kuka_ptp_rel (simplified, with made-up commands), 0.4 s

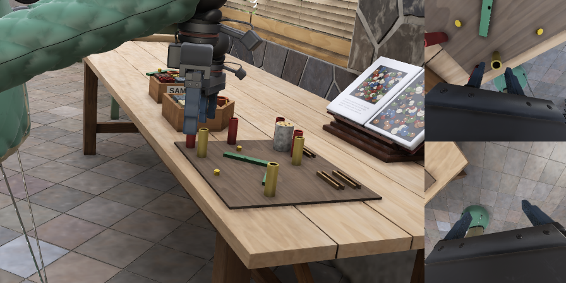R joints 102 77 -80 109 -80 110 -147, 639 -541 1076, 0 0 -100, 0 -100 0, 110. L joints 110 40 -108 118 101 -79 49, 664 96 908, 0 1 -100, -42 -91 -1, 44. Torso joints 526. Camera 661 -1408 1310, 2 95 -30, 100 1 9

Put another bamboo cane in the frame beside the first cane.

L: PTP_REL {A1 -0.08, A2 -0.26, A3 0.02, A4 -0.08, A5 -0.03, A6 0.40, A7 0.25}
